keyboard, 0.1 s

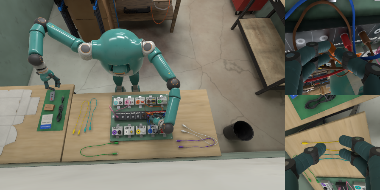R -649 895 428, 1 94 -33, 28 32 91, 19, tips 0 -19 146, 12 18 147, -12 18 147. L 80 1048 245, -31 80 51, -95 -29 -11, 6, tips 0 12 145, 12 -11 147, -12 -11 147. Base. Camera 1951, -1 93 38, 100 1 0

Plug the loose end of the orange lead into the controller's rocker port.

L> x6 index 0 2 0 middle 0 1 0
